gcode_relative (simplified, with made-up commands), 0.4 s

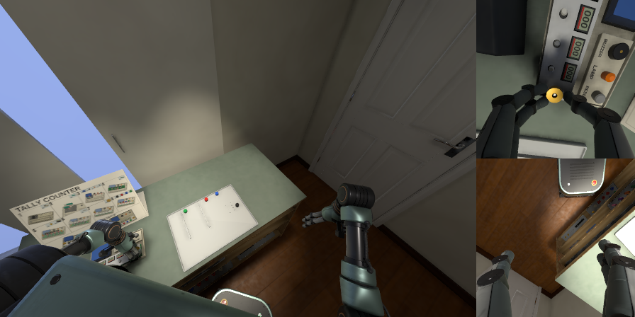R 452 -259 1014, 0 0 -100, 0 100 0, 126, tips 0 -75 146, 12 74 147, -12 74 147. L 224 538 833, 0 0 -100, 62 79 0, 22, tips 0 20 144, 12 -20 145, -12 -18 146. Base. Head 14 46. Camera 130 20 1664, 68 16 -72, 23 -97 0

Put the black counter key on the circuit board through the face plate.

T2 G91 G1 X0.4 Y-0.3 Z7.9 A0.0 B0.0 C0.0 S29.8
T2 M100 (thumb) 0.0 1.3 0.6
T2 M100 (middle) 0.0 -2.9 0.7
